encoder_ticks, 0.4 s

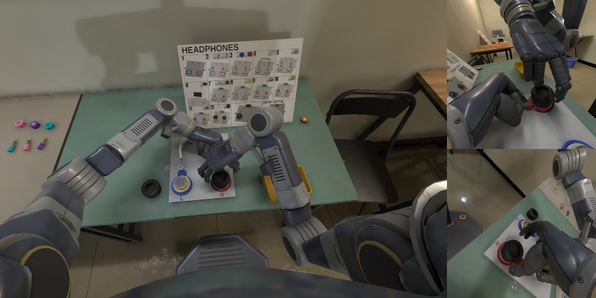R joints -8 13 -8 103 41 -107 -69, 342 -20 878, 0 0 -100, -18 98 0, 76, tips 15 1 124, 24 92 126, 6 92 125, -10 40 66, -21 39 60. L joints 21 49 -75 53 112 -83 -64, 398 -11 848, -57 -23 -79, -1 96 -27, 0, tips 21 -44 80, 17 -47 124, 6 -43 74, -10 -41 66, -22 -39 59. Torso joints 612. Base. Head -5 60. Camera 98 -6 1456, 50 -4 -87, -9 -100 0
1954,2195,1957,3225,2511,831,1268,76,15,1,124,24,92,126,6,92,125,-10,40,66,-21,39,60,2287,2608,1196,2646,3323,1103,1325,0,21,-44,80,17,-47,124,6,-43,74,-10,-41,66,-22,-39,59,612,0,0,2048,1990,2730

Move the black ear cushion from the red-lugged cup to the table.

1956,2183,1956,3210,2504,851,1250,76,15,2,124,24,92,125,6,93,125,-10,40,67,-21,39,60,2280,2602,1193,2629,3314,1108,1311,0,21,-44,80,17,-48,124,6,-43,74,-10,-41,66,-22,-39,59,611,0,0,2048,1991,2728
